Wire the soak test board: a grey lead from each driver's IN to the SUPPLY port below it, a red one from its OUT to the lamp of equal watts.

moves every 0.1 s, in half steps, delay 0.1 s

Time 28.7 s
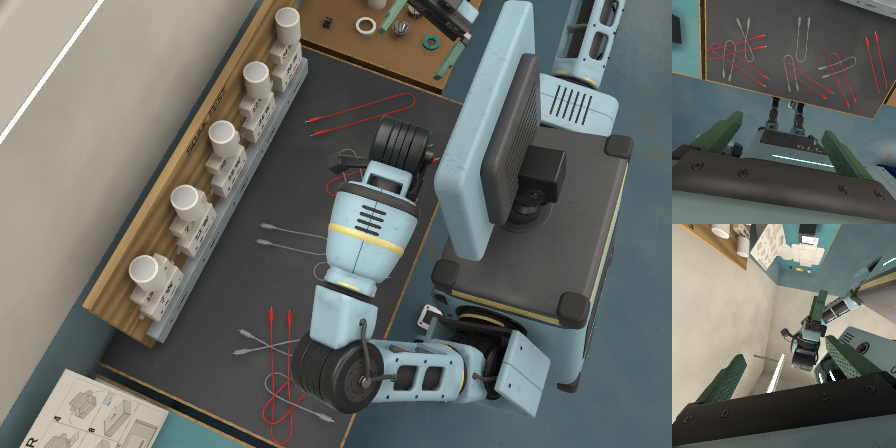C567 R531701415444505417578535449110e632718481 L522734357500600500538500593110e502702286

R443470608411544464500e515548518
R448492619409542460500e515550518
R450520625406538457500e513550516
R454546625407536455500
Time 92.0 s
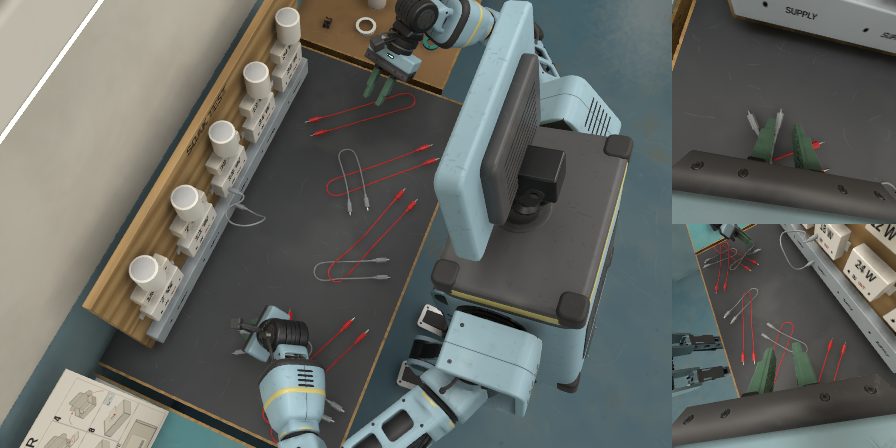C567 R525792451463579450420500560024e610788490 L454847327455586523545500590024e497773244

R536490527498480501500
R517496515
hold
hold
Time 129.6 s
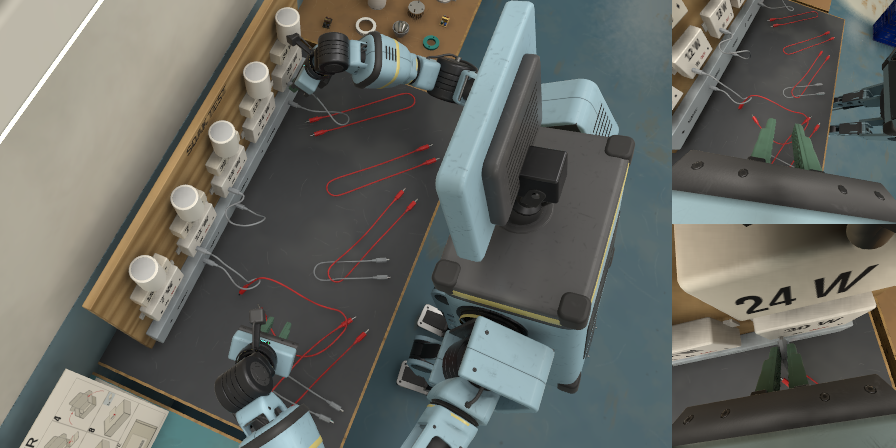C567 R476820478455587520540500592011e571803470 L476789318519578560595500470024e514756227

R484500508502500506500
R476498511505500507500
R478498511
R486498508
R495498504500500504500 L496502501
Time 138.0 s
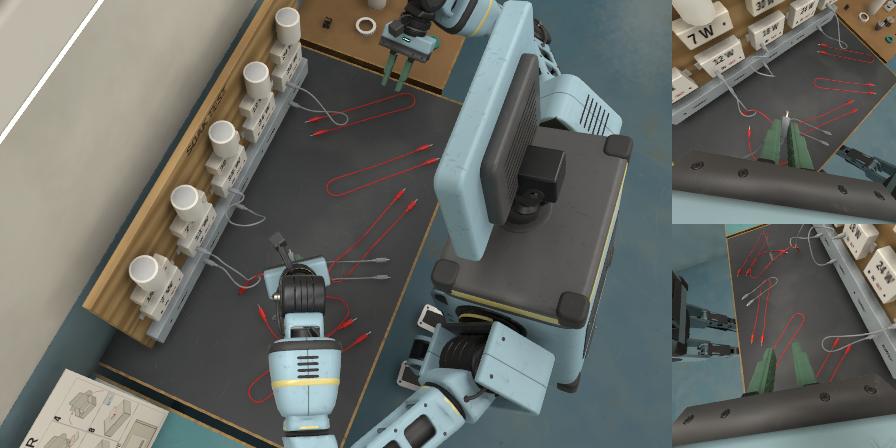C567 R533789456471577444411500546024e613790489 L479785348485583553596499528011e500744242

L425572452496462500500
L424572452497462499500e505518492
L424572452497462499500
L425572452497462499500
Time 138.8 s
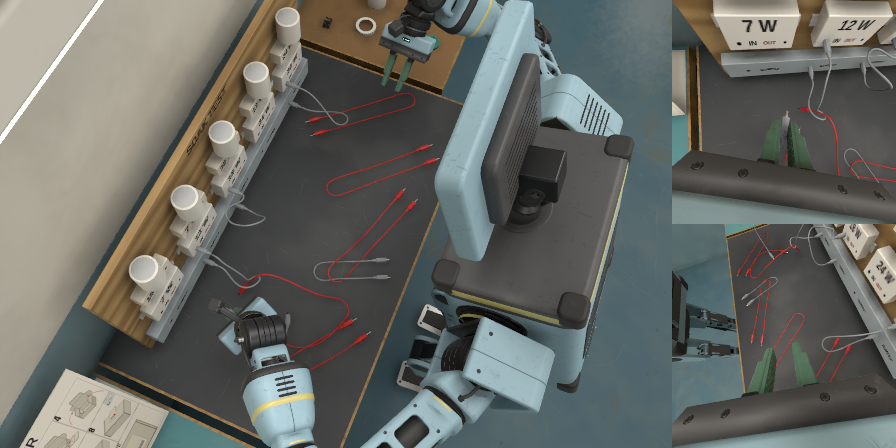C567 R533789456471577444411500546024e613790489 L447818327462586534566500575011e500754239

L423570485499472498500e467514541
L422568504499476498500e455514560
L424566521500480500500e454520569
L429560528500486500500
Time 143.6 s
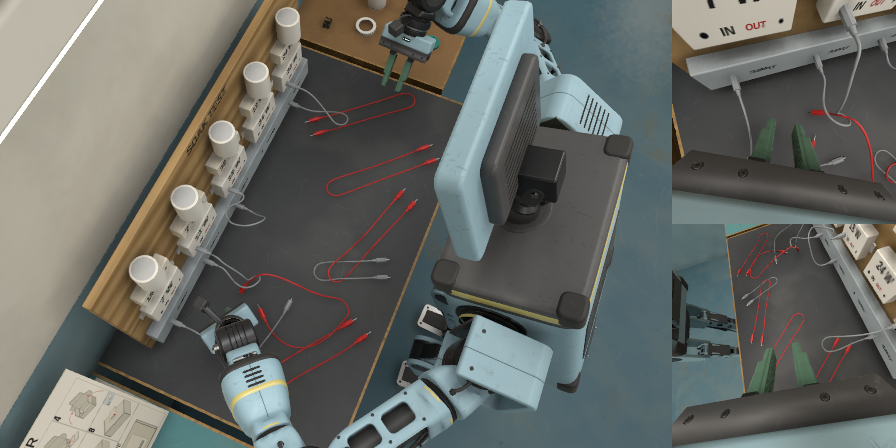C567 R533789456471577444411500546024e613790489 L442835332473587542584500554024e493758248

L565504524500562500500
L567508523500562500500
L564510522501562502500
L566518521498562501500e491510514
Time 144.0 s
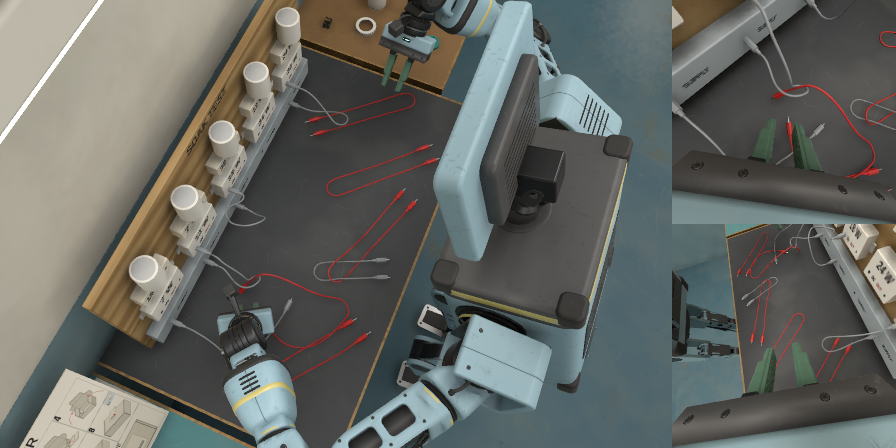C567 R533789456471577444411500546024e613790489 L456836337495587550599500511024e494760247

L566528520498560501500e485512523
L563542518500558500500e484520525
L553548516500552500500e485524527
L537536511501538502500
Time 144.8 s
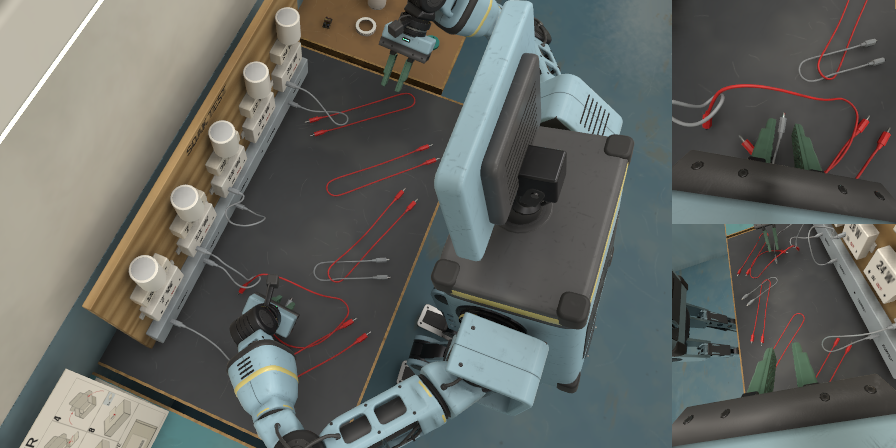C567 R533789456471577444411500546024e613790489 L475847343524587544588500453024e490766254

hold
L500518500500496500500
L499536498500494500500
L502544499
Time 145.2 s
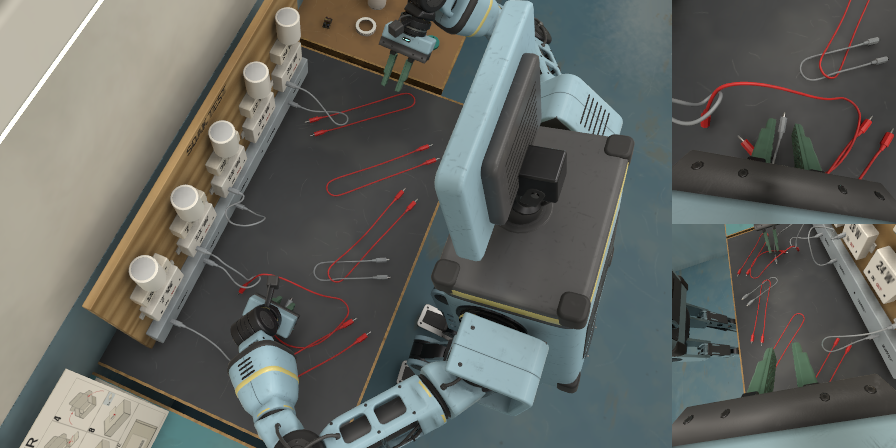C567 R533789456471577444411500546024e613790489 L475850343523587544589500454024e490767254

L501542504500498500500
L502534506
L501526504
L501516502
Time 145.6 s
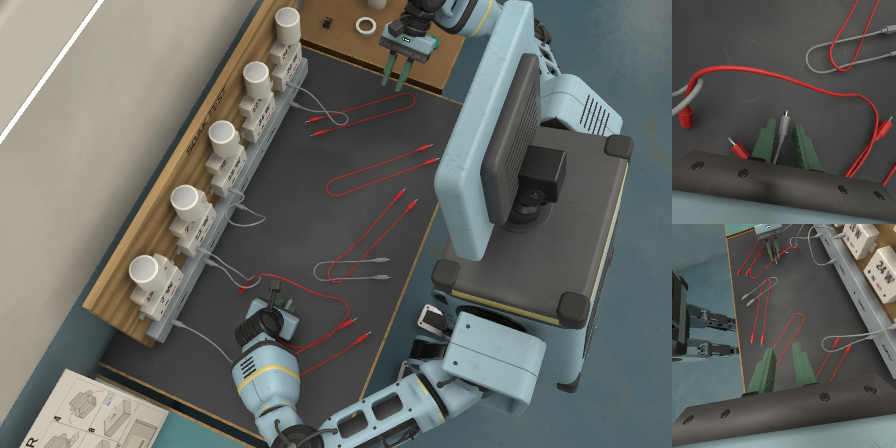C567 R533789456471577444411500546024e613790489 L475858343523587545590500456024e489771257

hold
hold
hold
L502504499501498502476
hold
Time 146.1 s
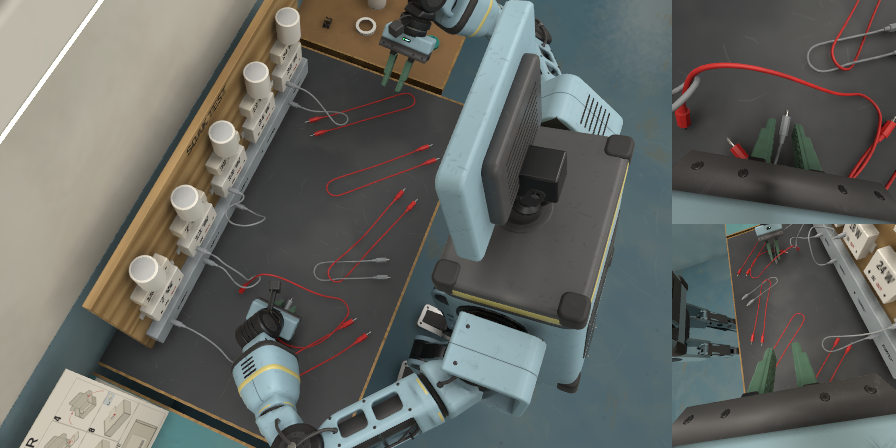C567 R533789456471577444411500546024e613790489 L475859343523586545590500456024e489772257

L501502502
hold
hold
hold
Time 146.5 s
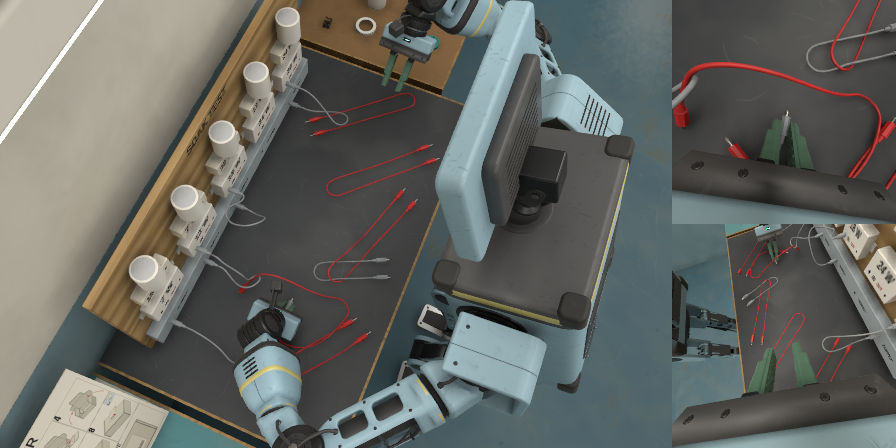C567 R533789456471577444411500546024e613790489 L475859343522587545590500456011e489772257

L498502501500500500500
hold
L498500501e495492504
L500488500
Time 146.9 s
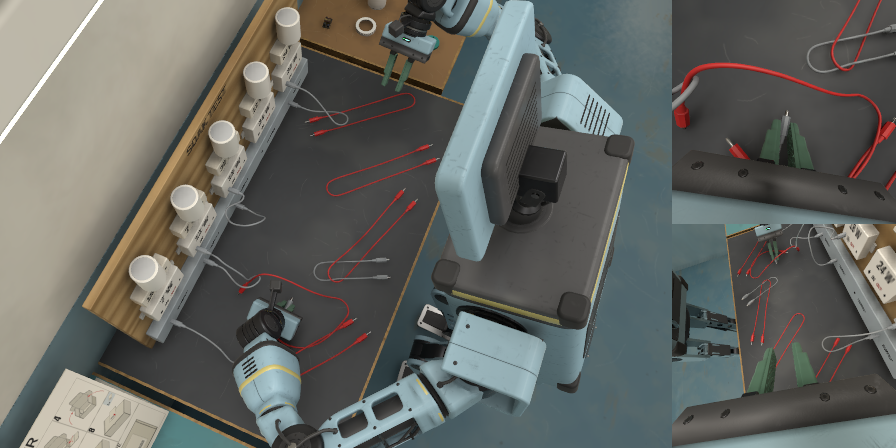C567 R533789456471577444411500546024e613790489 L475859343522586545590500456011e489772257

L500468500
L495440498500494500500
L489420498500486500500
L480408497499476498500
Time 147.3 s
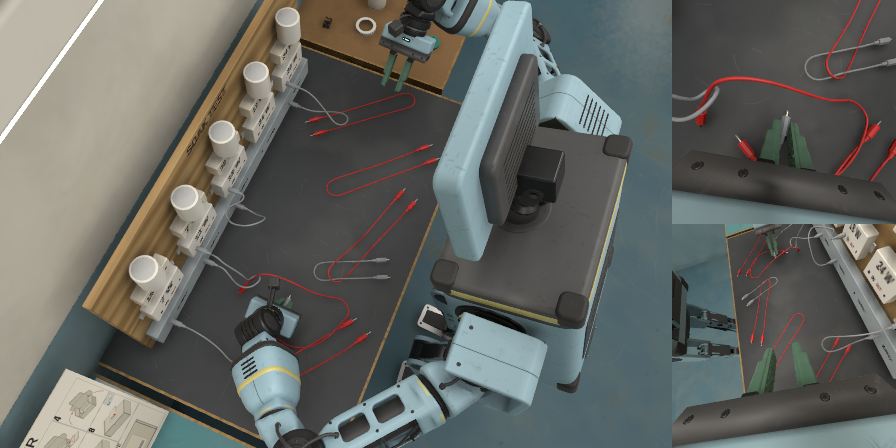C567 R533789456471577444411500546024e613790489 L474850343520587546591501459011e490768255

L472406494499466498500e516454470
L462416491500460500500e517456472
L453430488502454499500e517468476
L439456487501448497500e511480485
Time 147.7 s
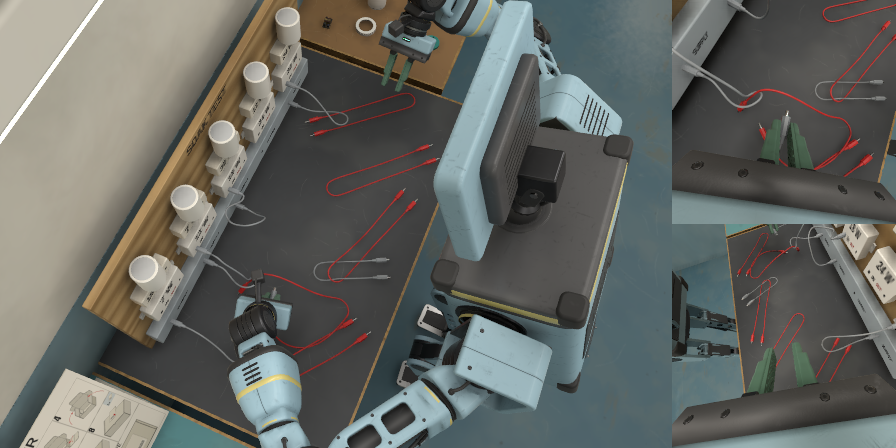C567 R533789456471577444411500546024e613790489 L467830342507587549599501486011e493759248

L427474483501442497500e507486491
L421488479500440500500e500490500
L418492476500438500500e496490506
L418492478500438500500
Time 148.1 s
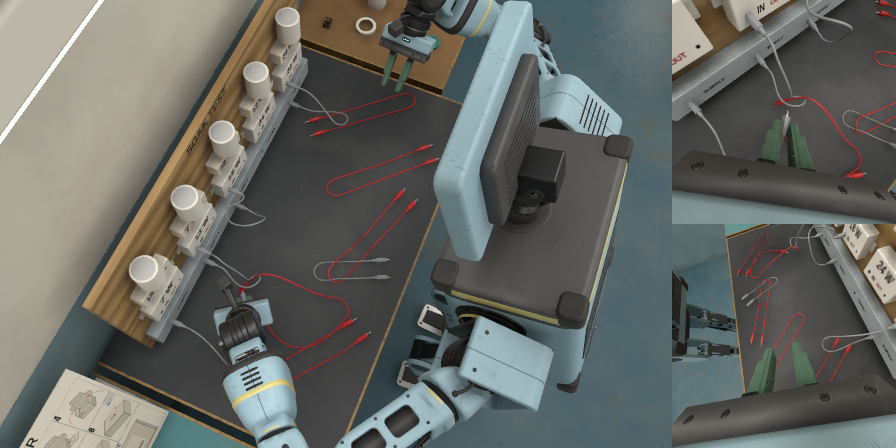C567 R533790456471577444411500546024e613790489 L451825338486587548596500529011e495755246

L418492476500438500500
L420496475500438500500
L420496475502438499500
L421494475502440499500
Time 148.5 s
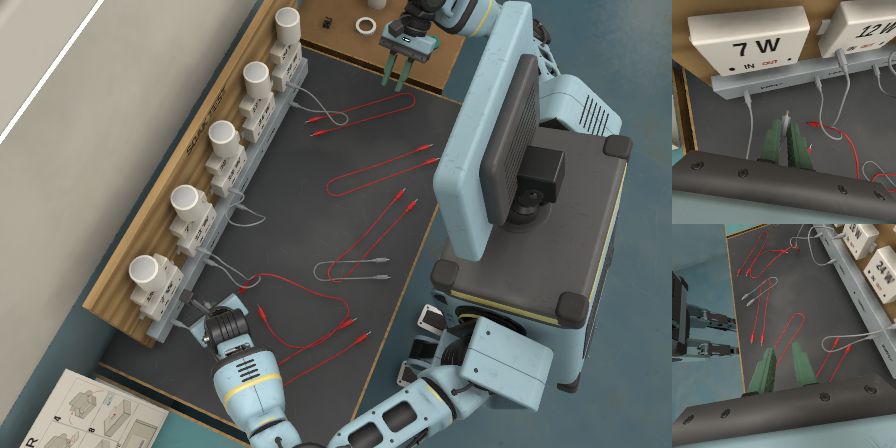C567 R533789456471577444411500546024e613790489 L433824332465587536572500569011e492754249

L427494477500444500500e478492538
L444496483500456500500e484488532
L466496490500472500500
L484500493
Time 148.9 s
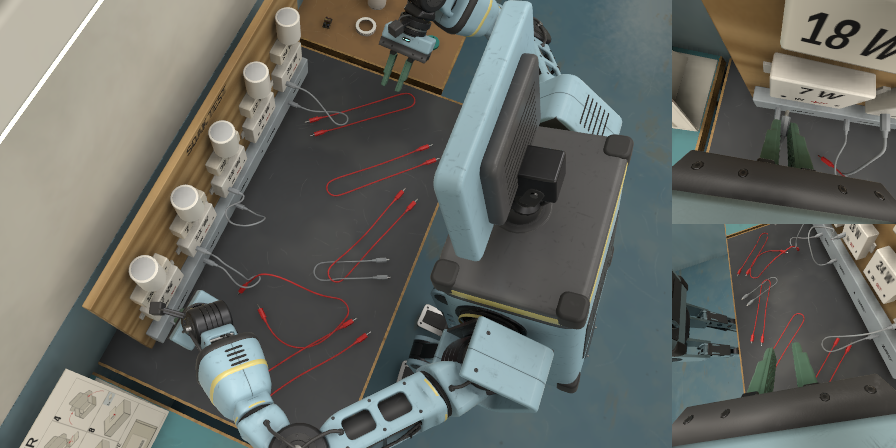C567 R533789456471577444411500546024e613790489 L419823328455587521542500591011e489752256

L496500500500496500500
L500500500
hold
hold
L494500502
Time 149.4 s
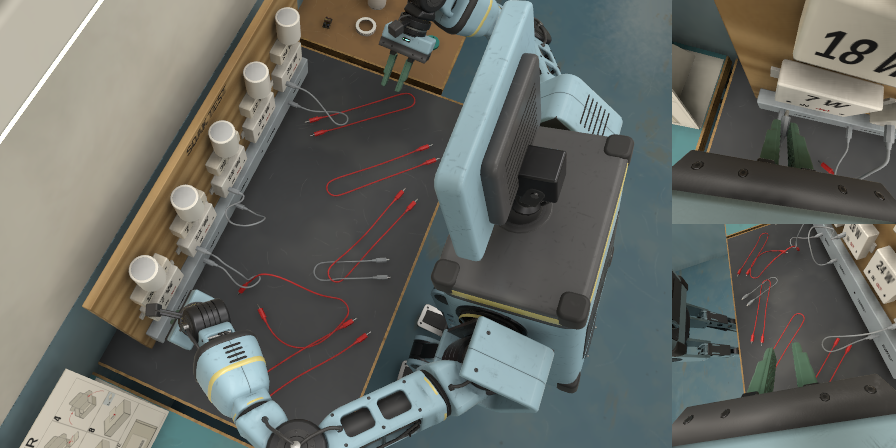C567 R533789456471577444411500546024e613790489 L418823328454587519538500592011e488752258

L486500503500502500500
L483500507
L486500508
L488500507
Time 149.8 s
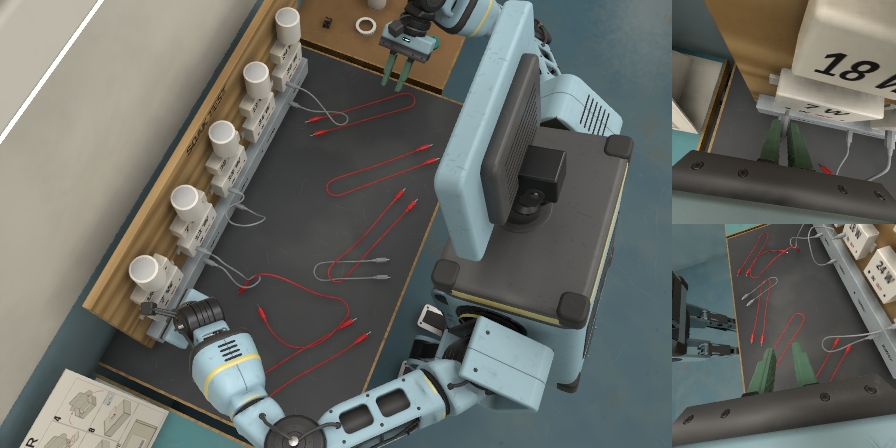C567 R533789456471577444411500546024e613790489 L415823329454587520539500592011e487753260

L489500504
hold
hold
hold
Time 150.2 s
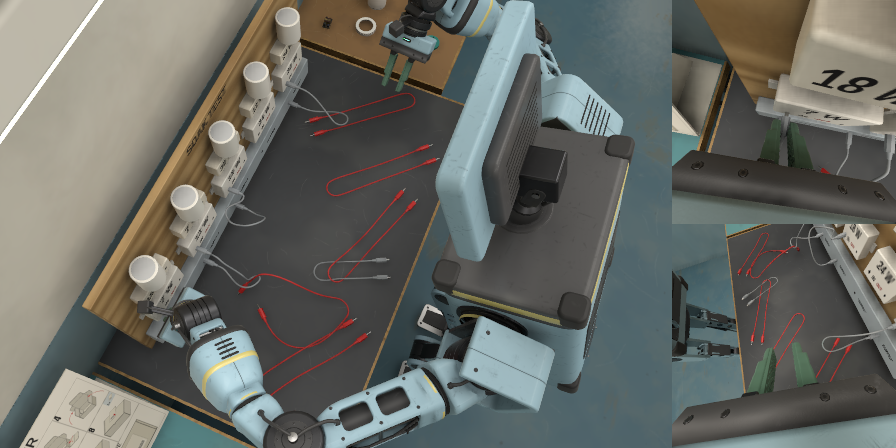C567 R533789456471577444411499546024e613790489 L414823329454587520539500592011e486753261

L486500508
L478500511501500504500
L478500509
L485500506
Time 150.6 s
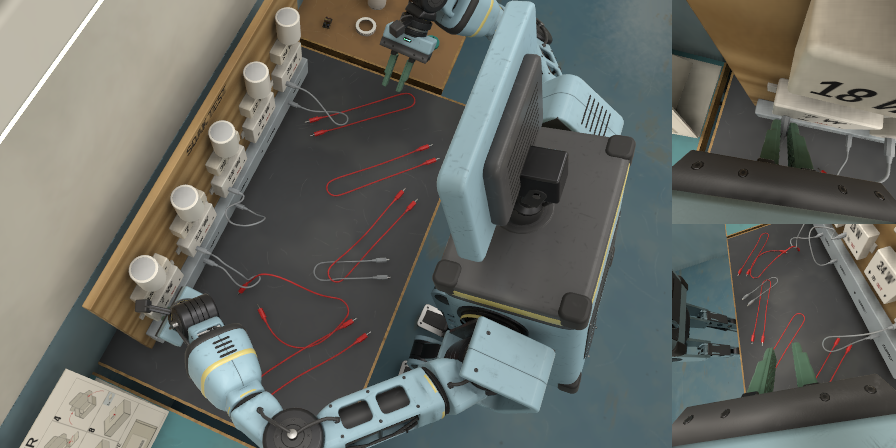C567 R534789456471577444411499546024e613790489 L412823330454587519539500592011e486753262

L496500501
L506502498500500500500
hold
L506502500
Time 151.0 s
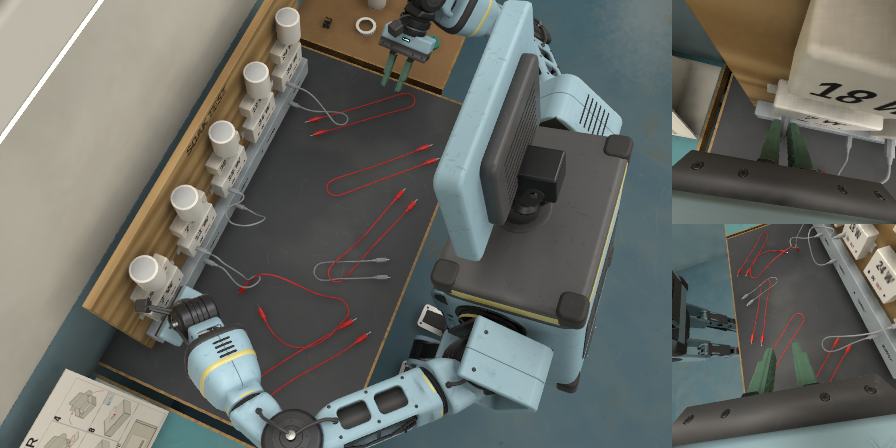C567 R533789456471577444411500546024e613790489 L412823330454587520539500592011e486753262

hold
hold
L506502498499502498513
hold
hold
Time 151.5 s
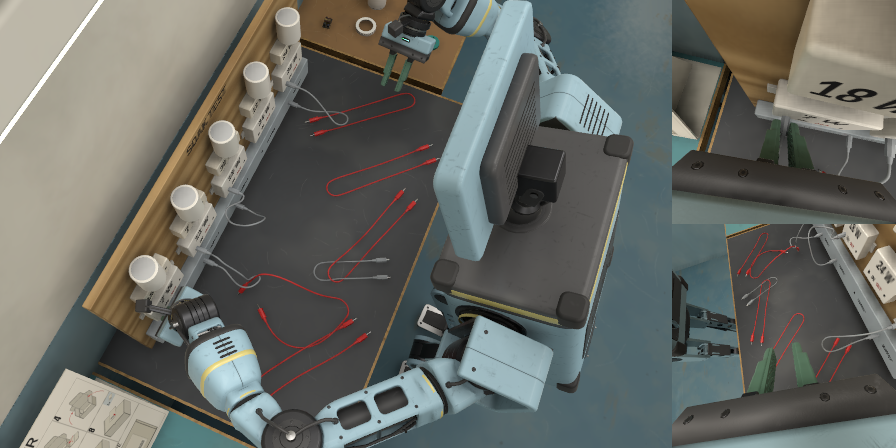C567 R533789456471577444411500546024e613790489 L413823329454587520540500592019e486753262

L502498499
R499502498500498500500 L502498499
R499510486500490500500 L507488497
R500518468502480499500 L519474493
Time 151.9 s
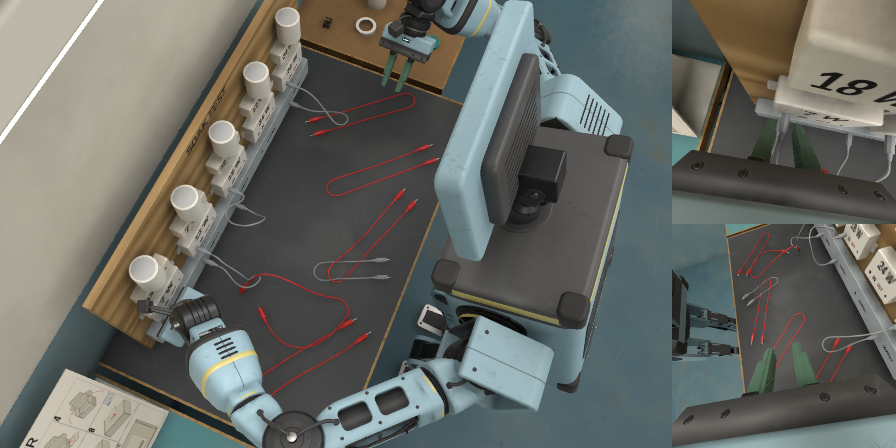C567 R533790456472577443410500544024e613790489 L414823329454587520540500592024e486753261

R500534444504462499500e467506498 L539460485500504500500
R500548423504446499500e454502497 L556450478501510502500e531476447
R500556412504438499500e439510492 L567452478501524504500
R500558408504436500500e428510487 L573458482501540504500
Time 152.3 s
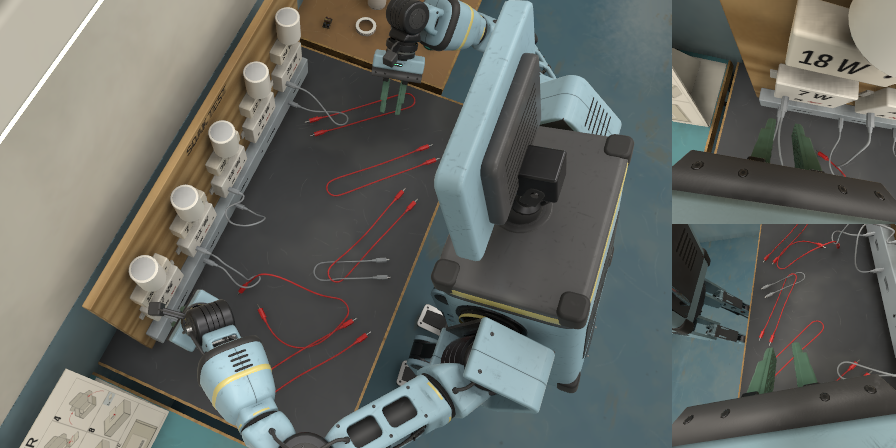C567 R533798442491579439401500514024e606792488 L423813326454586523545500589024e491750253

R500560408504436500500e423508483 L575466488501552504500
R499556410504434500500e416504477 L574464491502560506500
R498558413504434500500e412500472 L576466492504564505500
R498560413503434503500e409492469 L578466491506564504500
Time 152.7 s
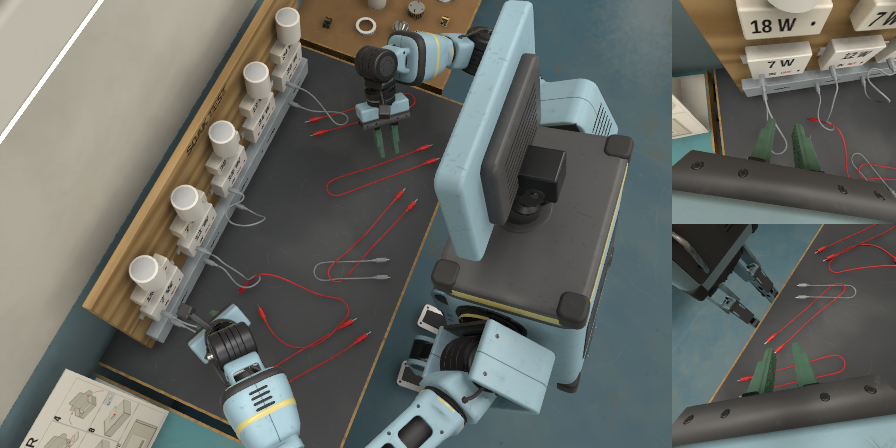C567 R533811422521581446407500464024e589794484 L439805323465584540576501565024e501750239

R498560413503436503500e407494459 L579468488506564504500
R497560415503436503500e404496447 L579468488505566502500
R495558416504434505500e403492437 L579464488505566502500
R493560417504434505500e404492426 L578468487507564502500
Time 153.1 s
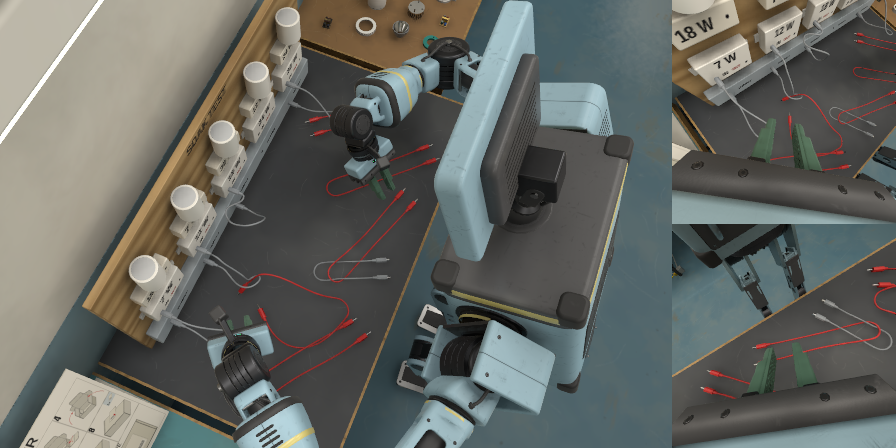C567 R532825403543583464435500424024e568793475 L457798321487582556598501522024e511753229

R491560417502436506500e409486415 L578468487506562500500
R491560417500436506500e416490406 L574470486506558498500
R490556420500438506500e425488401 L556478489504544499500
R491552426500442504500e439494399 L534486493504530499500
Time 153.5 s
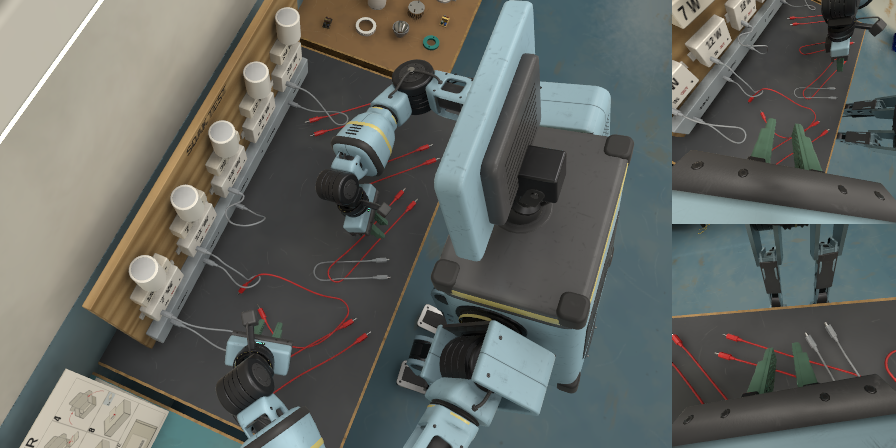C567 R530838384551585490480500402024e548791456 L473791318513579560598500479024e516754226

R490538446500456504500e461500421 L516490498502516499500
R495526465499474503500 L506500500
R498512484501488502500
R500502494501496502500
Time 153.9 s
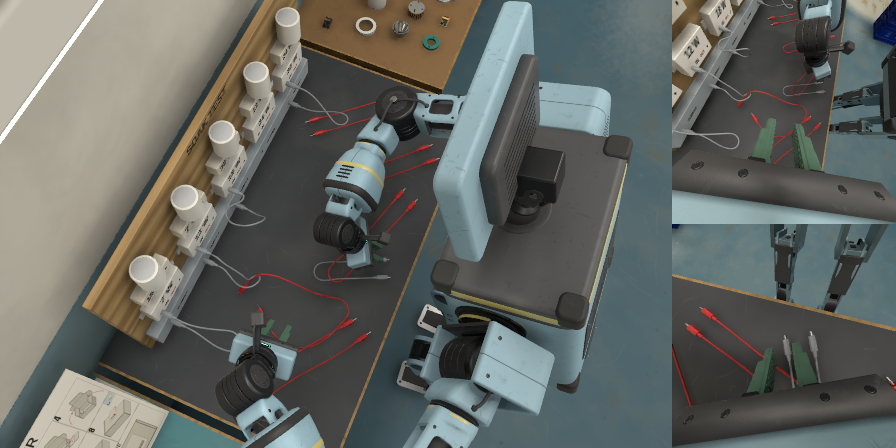C567 R528846374550586505509500400024e538791439 L476790317519578560595500469024e516755226

hold
hold
R501518502498504501500
R503534503498506501500
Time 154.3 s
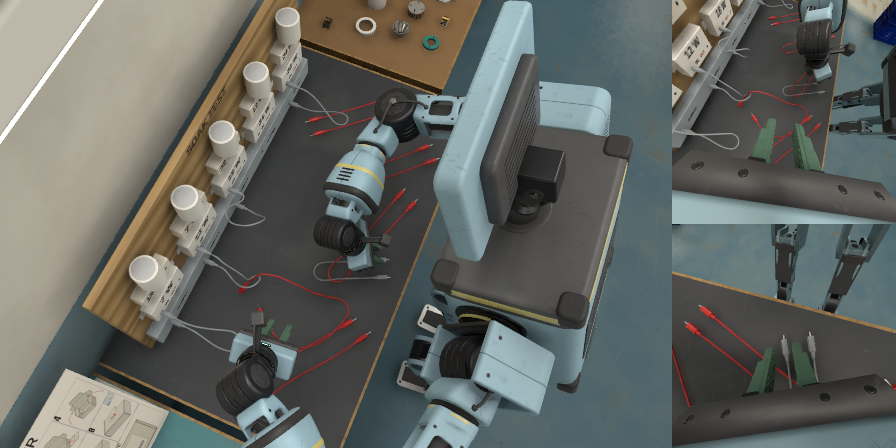C567 R528846373550587505510500400024e538790437 L476790317519578560595500470024e516755226

R506540504
R505538502500502500500
R507534502500502500500
R504526500
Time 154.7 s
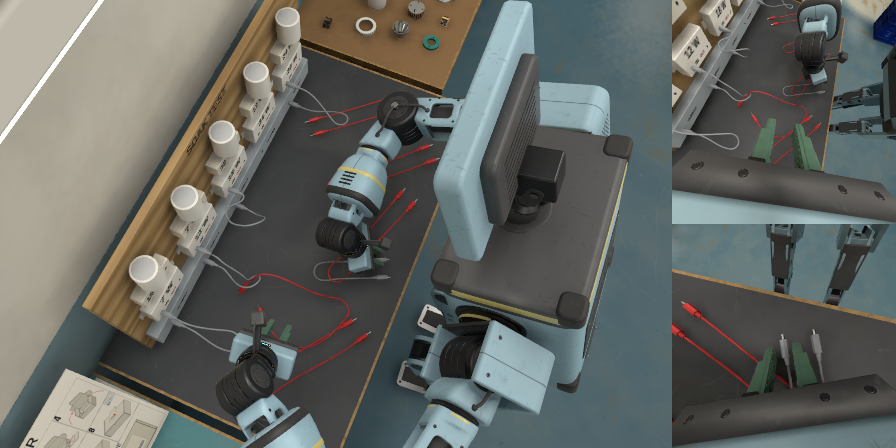C567 R530855374550587503507500400024e540795438 L476790317519578560595500470024e516755226

R502516499
hold
hold
hold
R502504499498500501476
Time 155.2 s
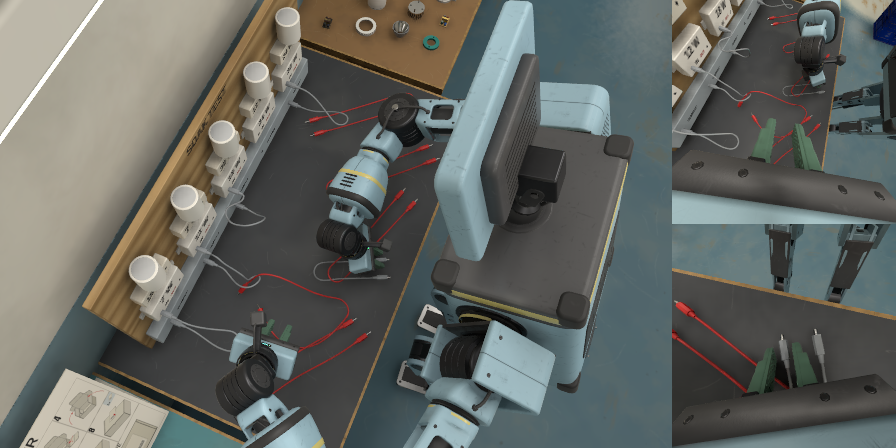C567 R530857374550587503506500400024e541796438 L476790317519578560595500470024e516755226

R500502500
R501502497
hold
R503502497500500500500
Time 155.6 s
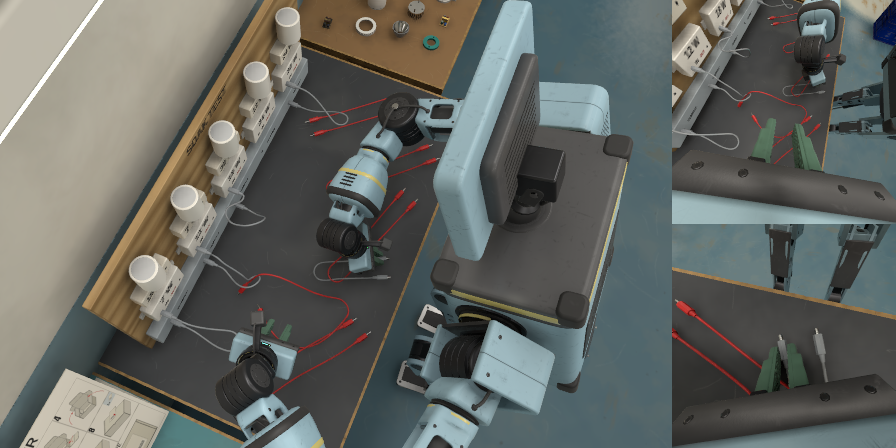C567 R530857374550587503506500400011e541796438 L476790317519578560595500470024e516755226

R501502497
hold
hold
R502486499
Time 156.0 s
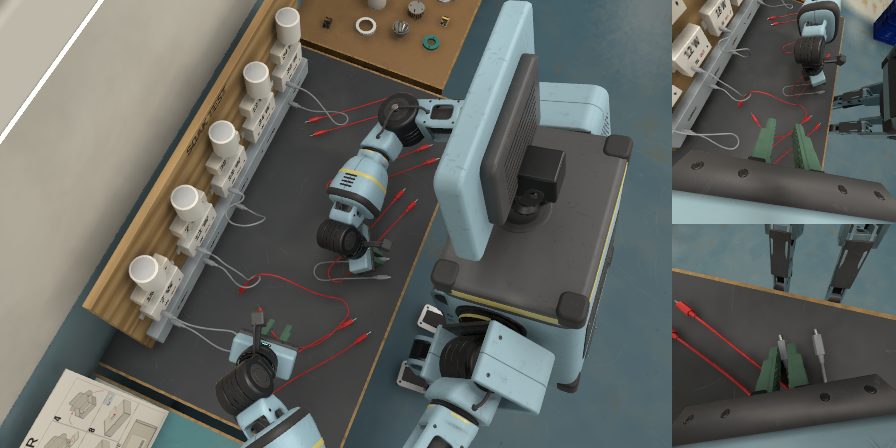C567 R530857374550587503506500400011e541796438 L476790317519578560595500470024e516755226

R500466500500502500500
R494438502500512500500e493468520
R491416505500522500500
R485402512500536500500
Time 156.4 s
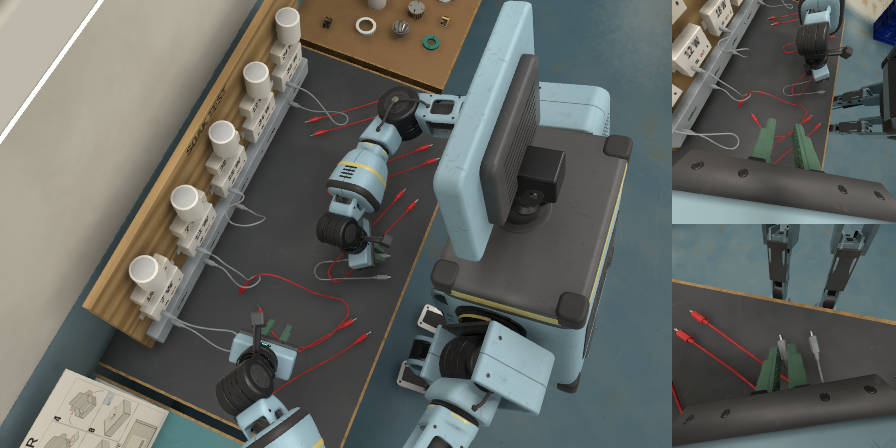C567 R529847374549587500500500400011e540793440 L476790317519578560595500470024e516755226

R482398514499550498500
R476396516499556498500
R474398516500558500500e513452551
R473400515500560500500e515450550
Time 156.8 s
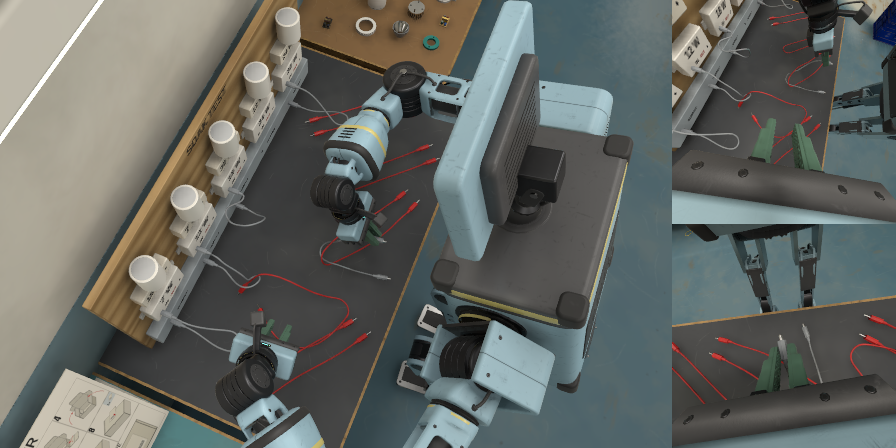C567 R525824378546587481464499407011e541785450 L476790317519578560595500470024e516755226

R473400513499562498500e517452545
R470402512499562496500e518456540 L500500500
R468404510497564497500e519454538
R465406509497566497500
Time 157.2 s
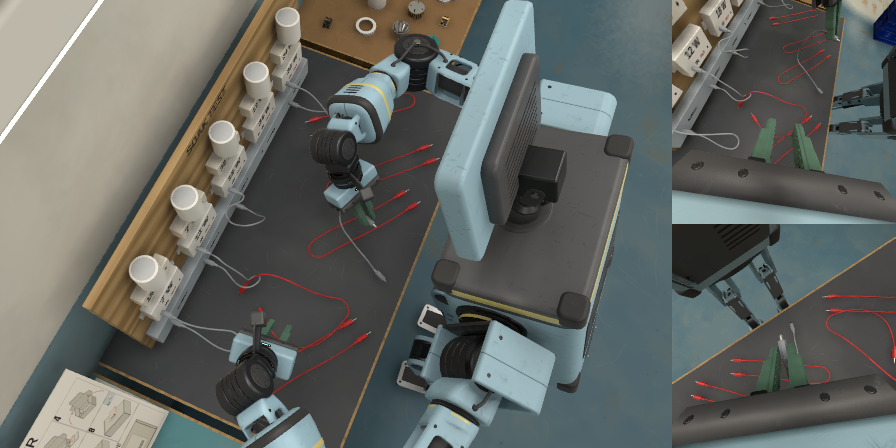C567 R519802380533586462425499434011e545773460 L476790317519578560595500470024e516754226

R463404510497566497500
R463406510497566499500
R462406513497566499500
R460404513496568500500e519438521
